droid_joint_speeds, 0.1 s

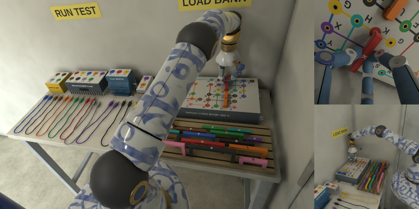R joints 23 62 13 50 -11 70 -105, 656 -183 75, -1 2 -100, -4 100 2, 4, tips 0 -15 145, 3 6 145, -6 6 142. Torso joints 540. Base. Camera -96 -185 645, 68 31 -67, 27 -95 -17

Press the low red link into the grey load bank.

[0.00, 0.04, 0.00, -0.01, 0.00, -0.04, 0.00, 0.68, 0.000, 0.000, 0.000, 0.000, 0.000, 0.000, 0.000, 0.000, 0.000, 0.000, 0.000, 0.000, 0.00]
